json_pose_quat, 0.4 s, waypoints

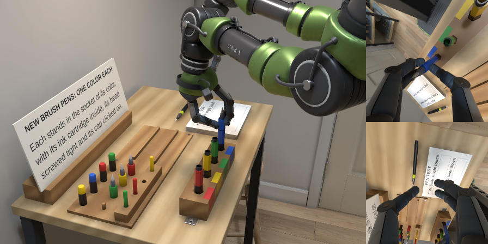R 526 -333 138, 0 1 -100, -97 -25 0, 30, tips 0 -24 145, 12 23 147, -12 23 146. L 402 -88 116, -43 -23 -88, 77 43 -48, 8, tips 0 13 145, 12 -13 146, -12 -13 146. Base. Camera 194 777 585, 29 -83 -47, -94 -33 1
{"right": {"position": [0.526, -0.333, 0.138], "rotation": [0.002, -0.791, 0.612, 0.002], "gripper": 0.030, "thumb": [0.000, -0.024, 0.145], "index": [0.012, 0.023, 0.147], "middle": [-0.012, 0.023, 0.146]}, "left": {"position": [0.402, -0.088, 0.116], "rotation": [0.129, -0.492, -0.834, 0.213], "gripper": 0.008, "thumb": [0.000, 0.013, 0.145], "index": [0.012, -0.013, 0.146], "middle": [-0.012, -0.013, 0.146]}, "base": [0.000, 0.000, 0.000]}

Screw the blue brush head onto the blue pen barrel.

{"right": {"position": [0.525, -0.333, 0.139]}, "left": {"position": [0.401, -0.089, 0.117], "rotation": [0.155, -0.594, -0.765, 0.195], "gripper": 0.014, "thumb": [0.000, 0.016, 0.145], "index": [0.012, -0.016, 0.147], "middle": [-0.012, -0.016, 0.146]}}
